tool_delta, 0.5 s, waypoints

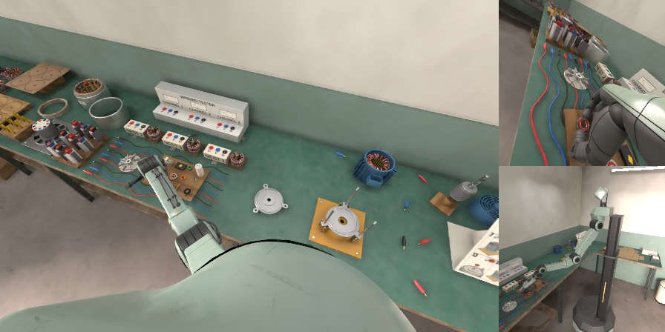R -424 843 534, -3 100 1, -54 -3 84, 14, tips 23 33 128, 23 79 130, 8 53 79, -13 49 71. Base. Head 19 54. Camera 848, 0 81 58, 100 0 0

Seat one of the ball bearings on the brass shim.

R494493483500500501486t501503499i501495499m500500497r499502497 B500500500 E499500
